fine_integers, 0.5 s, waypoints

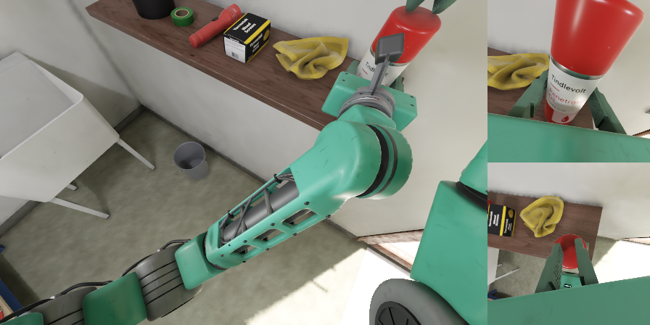R 626 -52 1394, 45 13 -88, 28 -96 0, 22. L 627 -54 1286, 97 -5 -23, -5 -100 0, 65. Base. Camera 254 27 1533, 38 19 -91, 45 -89 0
62583,-5235,139416,-29544,-4259,-7338,2247,62726,-5445,128582,24378,-614,19278,6520,0,0,0

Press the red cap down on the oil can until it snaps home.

62570,-5194,138084,-29543,-4263,-7329,2247,62740,-5448,128078,24423,-632,19246,4999,1,1,0
